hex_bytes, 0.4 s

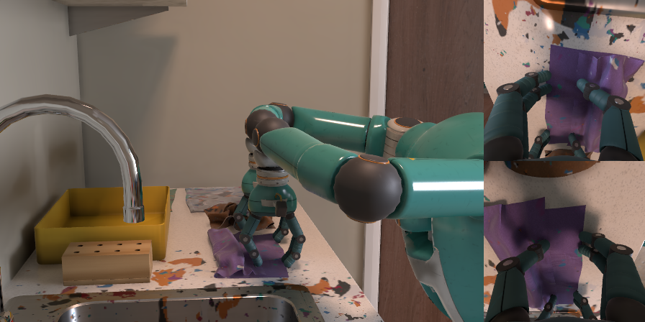R 43 394 1235, 1 100 0, 99 -1 12, 44, tips 0 -31 146, 12 30 147, -12 30 147. L 56 393 1084, 0 100 0, -99 0 -11, 38, tips 0 28 146, 12 -28 146, -12 -27 147. Base. Camera 412, 0 18 98, 100 1 0

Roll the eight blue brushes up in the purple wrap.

7FE800838800800800A718008008008008008008008008007FF800848800800800B30800800800800800800800800800800800800
